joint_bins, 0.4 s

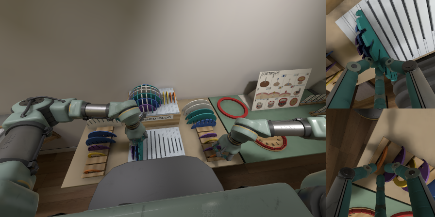R joints 87 75 -125 137 -142 78 -133, 275 -341 87, 0 0 -100, 100 0 0, 18, tips 0 -17 146, 14 8 146, -15 8 146. L joints 78 29 -98 122 -135 101 -27, 370 91 129, -4 0 -100, 0 -100 0, 0, tips 0 9 145, 5 -5 144, -5 -5 144. Torso joints 451. Base. Camera 103 -10 683, 65 -7 -75, -11 -99 0

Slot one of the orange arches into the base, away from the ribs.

115 124 127 119 120 114 135 33 128 128 128 128 128 128 128 128 128 124 126 125 123 124 126 130 69 128 128 128 128 128 128 128 128 128 128 128 128 128
